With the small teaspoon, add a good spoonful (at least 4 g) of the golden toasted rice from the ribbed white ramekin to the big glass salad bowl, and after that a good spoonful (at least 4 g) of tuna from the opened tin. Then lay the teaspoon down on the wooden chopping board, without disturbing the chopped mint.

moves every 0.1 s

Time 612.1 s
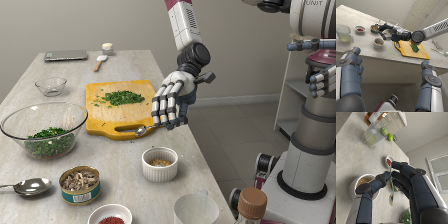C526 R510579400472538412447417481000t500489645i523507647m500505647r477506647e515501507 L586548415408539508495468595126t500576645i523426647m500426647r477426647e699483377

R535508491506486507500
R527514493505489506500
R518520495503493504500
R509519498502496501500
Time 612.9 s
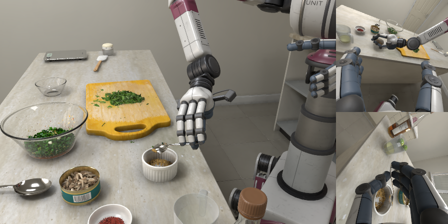C526 R523589396484543411459415467000t500489645i523507647m500505647r477506647e517504498 L586548414408539508495468595126t500576645i523426647m500426647r477426647e699483377

hold
hold
hold
hold
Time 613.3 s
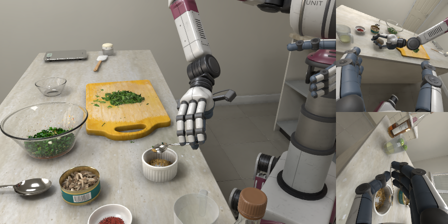C526 R523589396484543411459415467000t500489645i523507647m500505647r477506647e517504498 L586548414408539508495468595126t500576645i523426647m500426647r477426647e699483377

hold
hold
hold
hold
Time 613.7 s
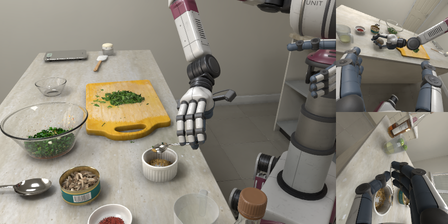C526 R523589396484543411459415467000t500489645i523507647m500505647r477506647e517504498 L586548414408539508495468595126t500576645i523426647m500426647r477426647e699483377

hold
hold
hold
hold
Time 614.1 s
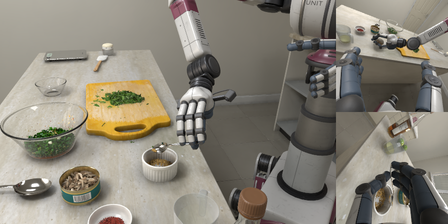C526 R523589396484543411459415467000t500489645i523507647m500505647r477506647e517504498 L586548414408539508495468595126t500576645i523426647m500426647r477426647e699483377

hold
hold
hold
hold
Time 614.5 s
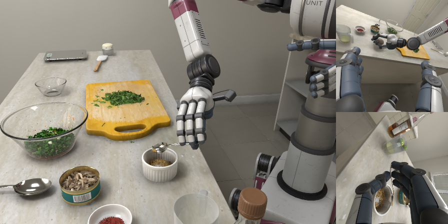C526 R523589396484543411459415467000t500489645i523507647m500505647r477506647e517504498 L586548414408539508495468595126t500576645i523426647m500426647r477426647e699483377

hold
hold
hold
hold
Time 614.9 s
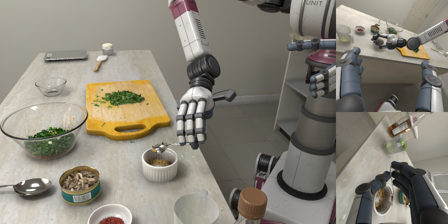C526 R523589396484543411459415467000t500489645i523507647m500505647r477506647e517504498 L586548414408539508495468595126t500576645i523426647m500426647r477426647e699483377

hold
hold
Rt500505498i500495498
hold
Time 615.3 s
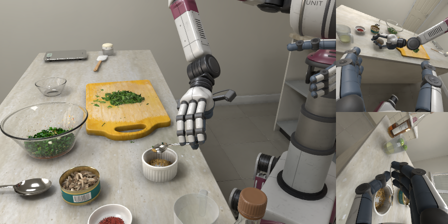C526 R523589396484543411459415467000t500489645i523507647m500505647r477506647e517504498 L586548414408539508495468595126t500576645i523426647m500426647r477426647e699483377

hold
hold
R499501501502498497500
R499502501505497493500
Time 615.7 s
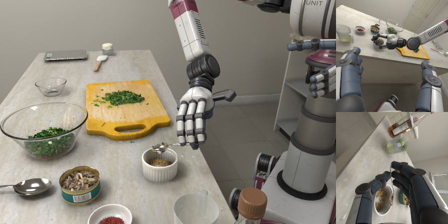C526 R523589396485544412458416465000t500489645i523507647m500505647r477506647e516504499 L586548414408539508495468595126t500576645i523426647m500426647r477426647e699483377

R497502502508495490500
R497503502511493488500
R497504502512491487500
R496504502511491487500
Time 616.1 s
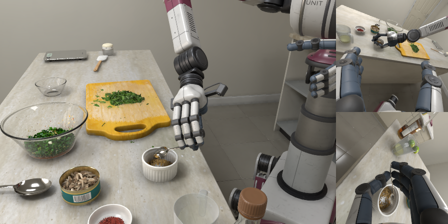C526 R522590397502557418449430450000t500489645i523507647m500505647r477506647e515503504 L586548414408539508495468595126t500576645i523426647m500426647r477426647e699483377

R497506505511491488500
R498507507510490488500
R498507508508491487500
R497507508506493488500
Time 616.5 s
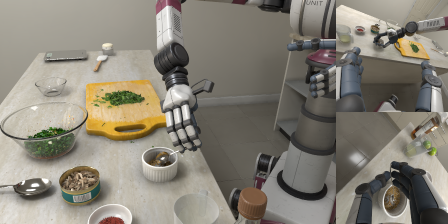C526 R521593400523566429446448434000t500489645i523506647m500505647r477507647e513513509 L586548414408539508495468595126t500576645i523426647m500426647r477426647e699483377

R497506501504495496500
R496506491503498504500
R489504480502500505500
R482502475501500503500
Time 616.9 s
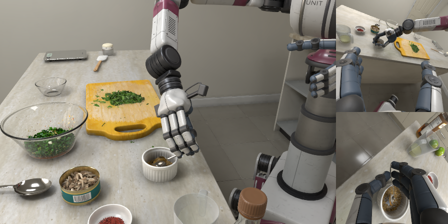C526 R519596397526569433448452430000t500489645i523506647m500505647r477507647e513515504 L586548414408539508495468595126t500576645i523426647m500426647r477426647e698483377

R486501483
R494500494500501501500
R500501500496504503500
R502502501491507505500
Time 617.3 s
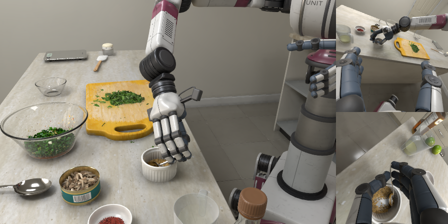C526 R515596393525570433448451430000t500489645i523507647m500505647r477506647e514517501 L586548414408539508495468595126t500576645i523426647m500426647r477426647e699483377

R502503502488510507500
R503503502486511507500
R503503502485511507500
R504504501486511508500
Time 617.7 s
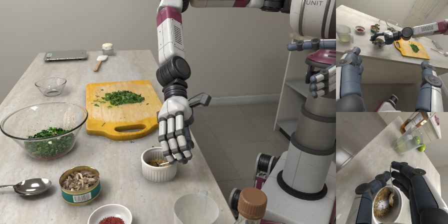C526 R516597393506556417445433451000t500489645i523507647m500505647r477506647e513519507 L586548414408539508495468595126t500576645i523426647m500426647r477426647e699483377

R504505501488510510500
R505505501489509512500
R506506502491508514500
R506505502491507516500e503513489
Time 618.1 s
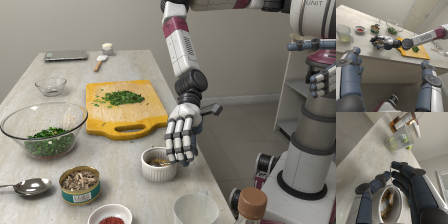C526 R517599393486541410452417470000t500489645i523507647m500505647r477506647e513522505 L586548415408539508495468595126t500576645i523426647m500426647r477426647e699483377

R506505502490507515500e503517491
R505503502490507514500e504521491
R505499501492506516500
R504496500495504518500
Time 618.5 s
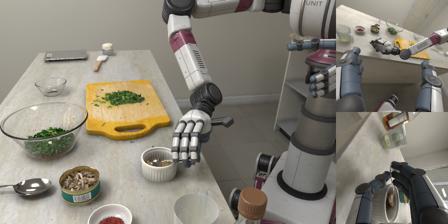C526 R519599394470524408470406485000t500489645i523507647m500505647r477506647e515530500 L586548415408539508495468595126t500576645i523426647m500426647r477426647e699483377

R505495500498503519500
R505493501499502519500
R506493502502501519500
R505492502504500518500
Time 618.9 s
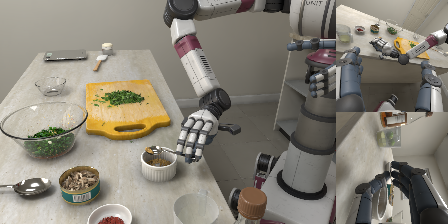C526 R521597395462514408497401487000t500489645i523507647m500505647r477506647e517530495 L586548414408539508495468595126t500576645i523426647m500426647r477426647e699483377

R504492501504500516500
R502494501503500512500
hold
R500499500500500502500
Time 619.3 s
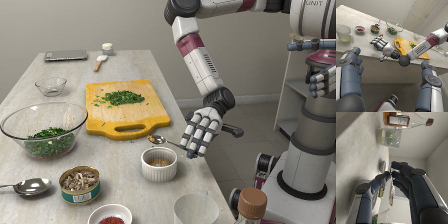C526 R522594395460511409514403482000t500489645i523507647m500505647r477506647e517528493 L586548414408539508495468595126t500576645i523426647m500426647r477426647e699483377

hold
hold
hold
hold
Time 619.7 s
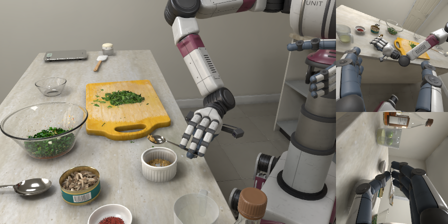C526 R522594395460511409514403483000t500489645i523507647m500505647r477506647e517528493 L586548414408539508495468595126t500576645i523426647m500426647r477426647e699483377

hold
hold
hold
hold
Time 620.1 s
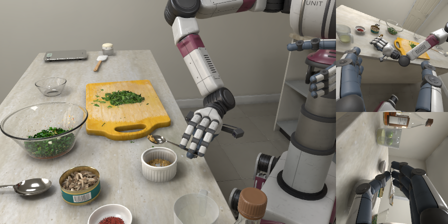C526 R522594395460511409514403483000t500489645i523507647m500505647r477506647e517528493 L586548414408539508495468595126t500576645i523426647m500426647r477426647e699483377

hold
hold
hold
hold
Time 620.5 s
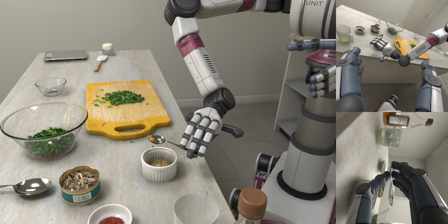C526 R522594395460511409514403483000t500489645i523507647m500505647r477506647e517528493 L586548414408539508495468595126t500576645i523426647m500426647r477426647e699483377

hold
hold
hold
hold
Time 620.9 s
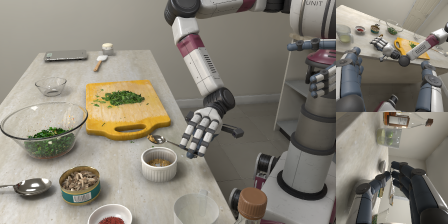C526 R522594395460511409514403483000t500489645i523507647m500505647r477506647e517528493 L586548414408539508495468595126t500576645i523426647m500426647r477426647e699483377

hold
hold
hold
hold
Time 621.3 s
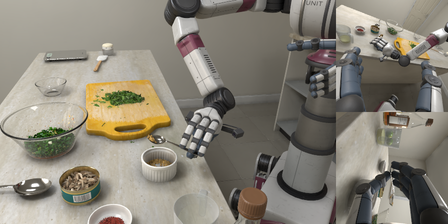C526 R522594395460511409514403483000t500489645i523507647m500505647r477506647e517528493 L586548414408539508495468595126t500576645i523426647m500426647r477426647e699483377

hold
hold
hold
hold
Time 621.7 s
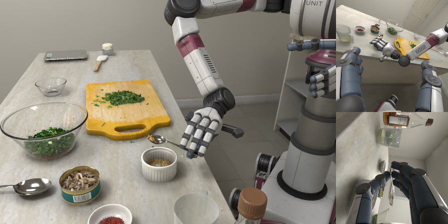C526 R522594395460511409514403483000t500489645i523507647m500505647r477506647e517528493 L586548414408539508495468595126t500576645i523426647m500426647r477426647e699483377

hold
hold
hold
hold
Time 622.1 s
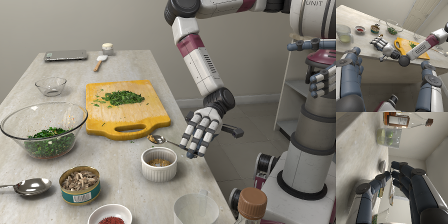C526 R522594395460511409514403483000t500489645i523507647m500505647r477506647e517528493 L586548414408539508495468595126t500576645i523426647m500426647r477426647e699483377

hold
hold
hold
hold
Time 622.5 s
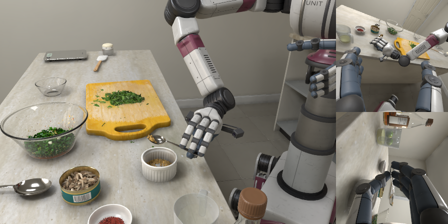C526 R522594395460511409514403483000t500489645i523507647m500505647r477506647e517528493 L586548414408539508495468595126t500576645i523426647m500426647r477426647e699483377

hold
hold
hold
hold
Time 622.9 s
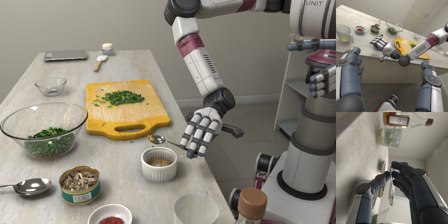C526 R522594395460511409514403483000t500489645i523507647m500505647r477506647e517528493 L586548414408539508495468595126t500576645i523426647m500426647r477426647e699483377

hold
hold
hold
hold
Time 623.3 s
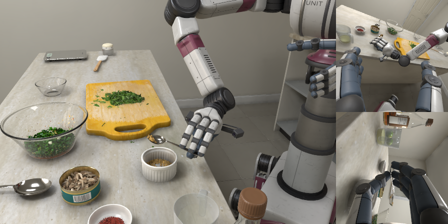C526 R522594395460511409514403483000t500489645i523507647m500505647r477506647e517528493 L586548414408539508495468595126t500576645i523426647m500426647r477426647e699483377

hold
hold
hold
hold
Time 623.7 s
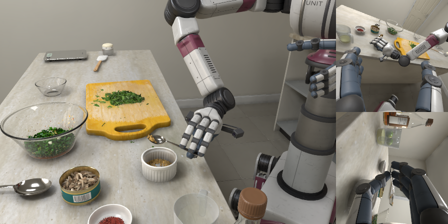C526 R522594395460511409514403483000t500489645i523507647m500505647r477506647e517528493 L586548414408539508495468595126t500576645i523426647m500426647r477426647e699483377

hold
hold
hold
hold
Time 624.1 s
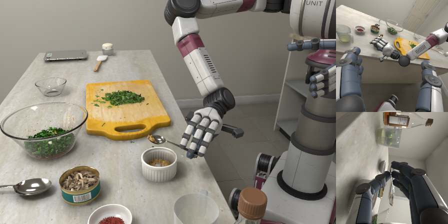C526 R522594395460511409514403483000t500489645i523507647m500505647r477506647e517528493 L586548414408539508495468595126t500576645i523426647m500426647r477426647e699483377

hold
hold
hold
hold
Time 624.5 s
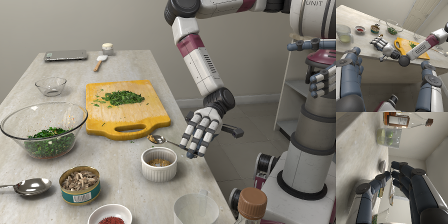C526 R522594395460511409514403483000t500489645i523507647m500505647r477506647e517528493 L586548414408539508495468595126t500576645i523426647m500426647r477426647e699483377

hold
hold
hold
Ri500495497m500498499r500498499
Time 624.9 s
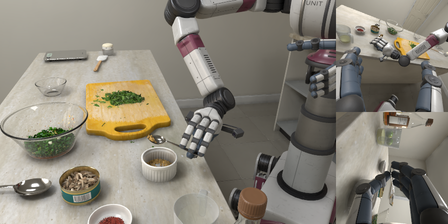C526 R522594395460511409514403483000t500489645i523507647m500505647r477506647e517528493 L586548414408539508495468595126t500576645i523426647m500426647r477426647e699483377

hold
hold
hold
hold
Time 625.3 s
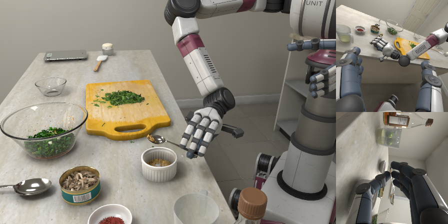C526 R522594395460511409514403483000t500489645i523506646m500505647r477507647e517528493 L586548414408539508495468595126t500576645i523426647m500426647r477426647e699483377

hold
hold
hold
hold
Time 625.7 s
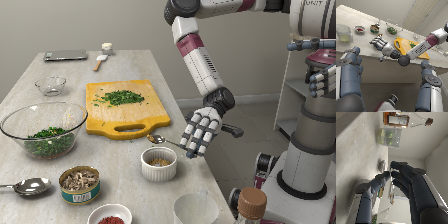C526 R522594395460511409514403483000t500489645i523506646m500505647r477507647e517528493 L586548414408539508495468595126t500576645i523426647m500426647r477426647e699483377

hold
hold
hold
hold
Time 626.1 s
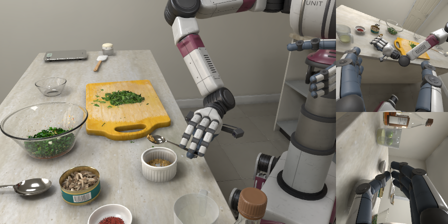C526 R522594395460511409514403483000t500489645i523506646m500505647r477507647e517528493 L586548414408539508495468595126t500576645i523426647m500426647r477426647e699483377

hold
hold
Ri500497499r500496499
hold
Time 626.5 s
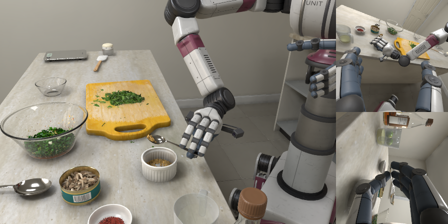C526 R522594395460511409514403483000t500489645i523506646m500505647r477507647e517528493 L586548414408539508495468595126t500576645i523426647m500426647r477426647e699483377

hold
hold
hold
hold
